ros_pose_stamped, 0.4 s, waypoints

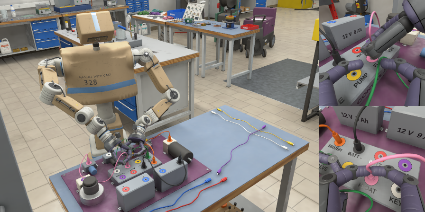R 590 44 73, 55 52 -65, 65 -76 -6, 0, tips 0 -8 127, 0 5 128. L 544 58 72, 83 -50 -25, -52 -86 0, 27, tips 0 22 130, 0 -21 130. Base. Camera 1706 -95 906, -87 23 -44, 28 96 -4
right_pose: {position: {x: 0.5904, y: 0.0445, z: 0.0730}, orientation: {x: -0.855, y: -0.305, z: -0.384, w: 0.170}}
right_gripper: {position: 0.0000}
right_thumb: {thumb_x: 0.0000, thumb_y: -0.0085, thumb_z: 0.1273}
right_index: {index_x: 0.0000, index_y: 0.0046, index_z: 0.1278}
left_pose: {position: {x: 0.5441, y: 0.0583, z: 0.0717}, orientation: {x: 0.763, y: -0.213, z: 0.588, w: 0.163}}
left_gripper: {position: 0.0269}
left_thumb: {thumb_x: 0.0000, thumb_y: 0.0220, thumb_z: 0.1301}
left_index: {index_x: 0.0000, index_y: -0.0215, index_z: 0.1303}
base: {forward: 0.0000, left: 0.0000, turn_left: 0.000}

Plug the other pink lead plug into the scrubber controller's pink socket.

right_pose: {position: {x: 0.5905, y: 0.0447, z: 0.0703}, orientation: {x: -0.853, y: -0.309, z: -0.389, w: 0.162}}
right_thumb: {thumb_x: 0.0000, thumb_y: 0.0126, thumb_z: 0.1113}
right_index: {index_x: 0.0000, index_y: -0.0273, index_z: 0.0998}
left_pose: {position: {x: 0.5093, y: 0.0742, z: 0.1090}, orientation: {x: 0.796, y: -0.225, z: 0.541, w: 0.152}}
left_gripper: {position: 0.0261}
left_thumb: {thumb_x: 0.0000, thumb_y: 0.0218, thumb_z: 0.1301}
left_index: {index_x: 0.0000, index_y: -0.0213, index_z: 0.1302}
